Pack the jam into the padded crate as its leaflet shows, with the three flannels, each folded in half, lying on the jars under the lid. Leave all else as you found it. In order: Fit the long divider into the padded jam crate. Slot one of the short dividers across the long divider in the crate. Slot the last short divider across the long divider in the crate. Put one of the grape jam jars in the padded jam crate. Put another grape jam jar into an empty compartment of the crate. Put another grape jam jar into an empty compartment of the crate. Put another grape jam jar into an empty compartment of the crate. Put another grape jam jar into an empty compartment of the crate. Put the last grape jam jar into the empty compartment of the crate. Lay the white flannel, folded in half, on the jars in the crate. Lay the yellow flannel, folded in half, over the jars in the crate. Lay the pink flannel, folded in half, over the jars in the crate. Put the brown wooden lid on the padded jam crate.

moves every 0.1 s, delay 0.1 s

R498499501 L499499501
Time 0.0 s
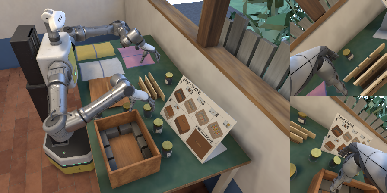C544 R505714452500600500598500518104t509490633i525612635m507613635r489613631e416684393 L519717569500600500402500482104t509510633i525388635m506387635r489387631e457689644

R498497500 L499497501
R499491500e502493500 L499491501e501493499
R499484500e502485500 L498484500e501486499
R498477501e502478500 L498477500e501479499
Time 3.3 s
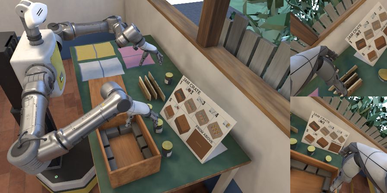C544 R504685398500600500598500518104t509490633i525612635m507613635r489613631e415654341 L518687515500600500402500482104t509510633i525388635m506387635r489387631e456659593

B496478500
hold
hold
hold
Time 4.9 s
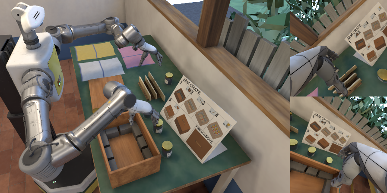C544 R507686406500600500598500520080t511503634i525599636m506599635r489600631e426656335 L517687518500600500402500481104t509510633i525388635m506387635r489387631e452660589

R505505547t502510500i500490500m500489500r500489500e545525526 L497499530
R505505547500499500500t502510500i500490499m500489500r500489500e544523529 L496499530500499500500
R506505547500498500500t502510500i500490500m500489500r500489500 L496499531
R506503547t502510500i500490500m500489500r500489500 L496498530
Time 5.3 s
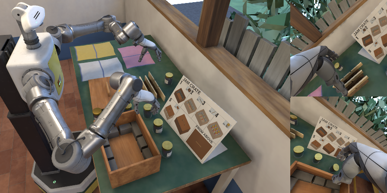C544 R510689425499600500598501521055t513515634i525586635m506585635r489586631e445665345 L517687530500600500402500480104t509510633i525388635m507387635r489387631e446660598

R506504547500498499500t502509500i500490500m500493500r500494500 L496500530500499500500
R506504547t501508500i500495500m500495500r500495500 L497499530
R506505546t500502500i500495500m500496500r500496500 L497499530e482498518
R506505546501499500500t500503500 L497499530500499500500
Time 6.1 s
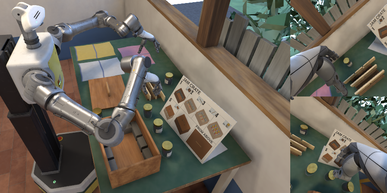C544 R517694465499600500597501526025t515530633i525571635m506573635r489574631e473673376 L515687556500600500402500478104t509510633i525388635m506387635r489387631e432659613

R505505546m500501500 L497499530
R505505546501498499500m500501500 L497499529
R506505545e512505542 L496499529500499500500
R507505545e511503544 L496499529
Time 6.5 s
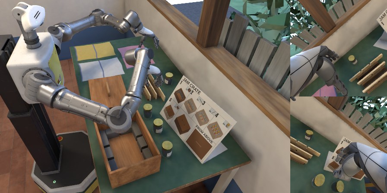C544 R520696484500600500596500528030t515528634i525573635m506574635r489574631e481674394 L515687568500600500403500477104t509510633i525388635m506387635r489387631e425659619

R506505545500499500500e509502543 L497499529500499499500
R507504545500498499500e507501543 L497499529
R506505545501498499500 L497498529500499500500
R506505544 L497499528
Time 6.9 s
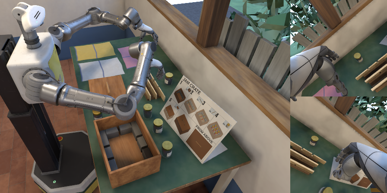C544 R524699504500600499595501530030t515528634i525573635m506574635r489574631e485674412 L514687581500600500403500476104t509510633i525388635m506387635r489387631e417658624

R507505544501499499500 L497499527
R507506544501498499500e499499543 L497499528500499500500
R507507544e496502542 L497498528500499499500
R507510543501499499500e494502542 L497499529
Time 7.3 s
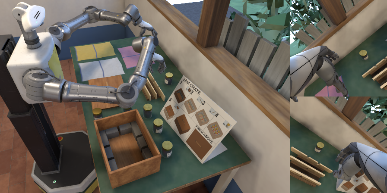C544 R527701523500600499595501532030t515528634i525573635m506574635r489574631e486672430 L513687594500600499403500475104t509510633i525388635m506387635r489387631e411657627

R506516541501498499500 L497499528501499500500
R505523536 L497499527
R505528531501499499500 L497498526500499500500
R504531523e493500523 L497498525e491496502
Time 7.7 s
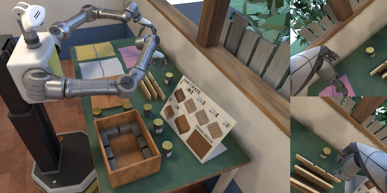C544 R530709541500600499594501534030t515528634i525573635m506574635r489574631e484673447 L513687606500600500403500474104t509510633i525388635m506387635r489387631e406656629

R503532516e496495516 L497498523
R502531509e497496509 L498498520
R502531505e496504508 L498499518500499499500
R502527502e496508507 L498498516
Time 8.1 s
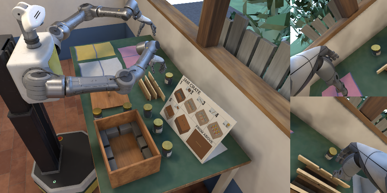C544 R531723548500600499594500534030t515528634i525573635m506574635r489574631e482672455 L512687616500600499404500474104t509510633i525388635m506387635r489387631e402654630

R500524500 L498498515
R499520499 L498498512
R499517498501500500500 L498499509501499500500
R499512498 L498499507
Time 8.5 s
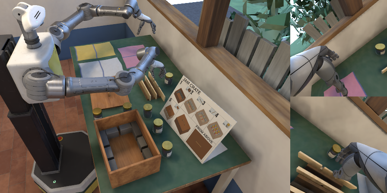C544 R532733549500600499594500534030t515528634i525573635m506574635r489574631e480675456 L512687622500600499404500473104t509510633i525388635m506387635r489387631e400654631

R499508498 L498499505
R499504499 L499499502500500500500
hold
hold
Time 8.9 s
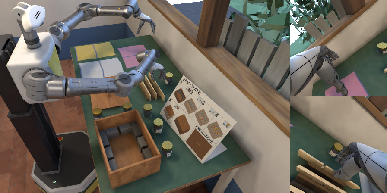C544 R532737549500600500594500534030t515528634i525573635m506574635r489574631e480677456 L512687625500600500404500472104t509510633i525388635m506387635r489387631e400654631

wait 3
R498498497 L498497497
hold
R499498497
hold
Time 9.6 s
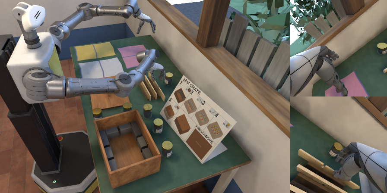C544 R531737548500600500594500534030t515528634i525573635m506574635r489574631e480678456 L512687624500600500404500472104t509510633i525388635m506387635r489387631e400654631

hold
R499505498
R499512497
R500518497
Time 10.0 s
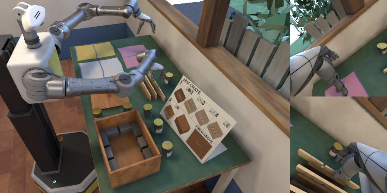C544 R532737548500600500594500534030t515528634i525573635m506574635r489574631e480678455 L512687624500600500404500472104t509510633i525388635m506387635r489387631e400654631

R500520497
R499520498
R498517499
R499514499
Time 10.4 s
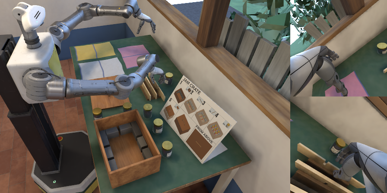C544 R532746547500600500594500534030t515528634i525573635m506574635r489574631e479682456 L512687624500600500404500472104t509510633i525388635m506387635r489387631e400654631

R499510498
R499505498
hold
hold
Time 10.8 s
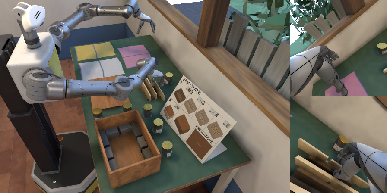C544 R532751547500600500594500534030t515528634i525573635m506574635r489574631e478684457 L512687624500600500404500472104t509510633i525388635m506387635r489387631e400654631

hold
Rt501503500i500497500m500497500r500496500
Rt501505500i500496500m500495500r500495500
Ri500496500r500495500
Rt501504500i500496500m500495500r500495500
Rt501503500i500496500m500495500r500495500
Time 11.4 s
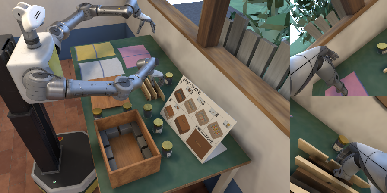C544 R532751547500600500594500534022t515532634i525570635m506570635r489570631e478684457 L512687624500600500404500472104t509510633i525388635m506387635r489387631e400654631

Rt501503500i500496500m500495500r500495500
Rt501503500i500495500m500495500r500495500
Rt501503500i500495500m500495500r500495500
Rt501504500i500495500m500495500r500495500
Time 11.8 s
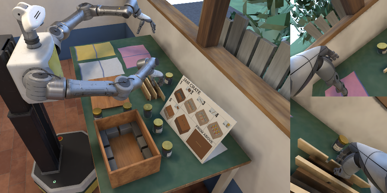C544 R532751547500600500594500534013t516535634i525565635m506564635r489563631e478684457 L512687624500600500404500472104t509510633i525388635m506387635r489387631e400654631

Ri500495500m500495500r500495500
Rt501504500i500495500m500495500r500495500
Rt500499500i500495500m500500499r500499500
Rt501507498i499498499m500499499r500498499
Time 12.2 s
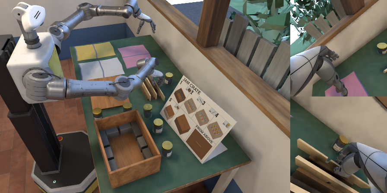C544 R532751547500600500594500534006t516537635i525559636m506559636r489558632e478684457 L512687624500600500404500472104t509510633i525388635m506387635r489387631e400654631

Rt502517494i498494497m500497498r500497499
Rt503526490i498490494m500493497r500496498
Rt503526489i498488494
Rt502525490i498487494m499492496r500495498
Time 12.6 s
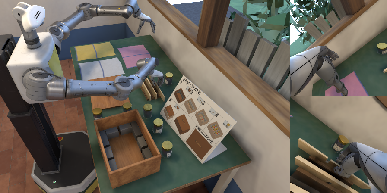C544 R532751547500600500594500534003t517539634i524558635m507558635r489558632e478684457 L512687624500600500404500472104t509510633i525388635m506387635r489387631e400654631

Rt502524491
Rt502524491
Rt502524490
Rt502524490
Rt502524490
Rt502524490
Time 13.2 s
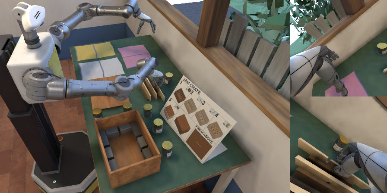C544 R532751547500600500594500534003t517539634i525558635m506558635r489558632e478684457 L512687624500600500404500472104t509510633i525388635m506387635r489387631e400654631

R499495499t502524490
R499488499t502524490
R499479499t502524490i497488495e501495501
R499471498t502524490
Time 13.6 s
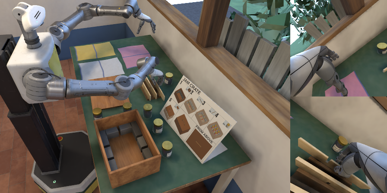C544 R532748548500600500594500534003t517539634i525558635m506558635r489558632e478683456 L512687624500600500404500472104t509510633i525388635m506387635r489387631e400654631

R499465498t502524491i498487495
R499460499t502523491i499486494
R498457499t501523491i498485494
R499456499t501523491
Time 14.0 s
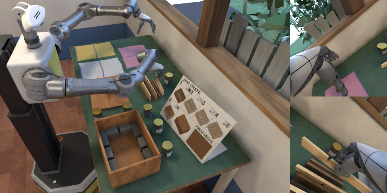C544 R532733547500600500594500534002t517540634i525559635m506558635r489556631e480677455 L512687624500600500404500472104t509510633i525388635m506387635r489387631e400654631

R498456498t501523490i497486494
R498457495t501523491e503482498
R496459489t501523491
R494463481t501523491
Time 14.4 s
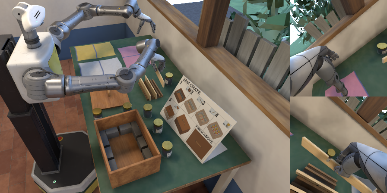C544 R531715546500600500594500534002t517540634i525559635m506558635r489556631e483668453 L512687624500600500404500472104t509510633i525388635m506387635r489387631e400653631

R491471472t501523491
R488480465t501523491
R487488460t501523490
R487495459t501523490
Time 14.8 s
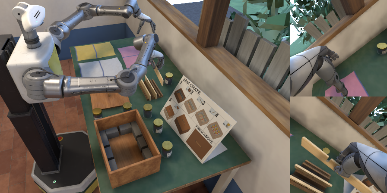C544 R527705535501600501594499534002t517540634i525559635m506558635r489556631e486663441 L512687624500600500404500472104t509510633i525388635m506387635r489387631e400653631

R486499458t501523490e503507461
R486500458499499501500t501523491
R486501458t500523491
R486500458t500523491
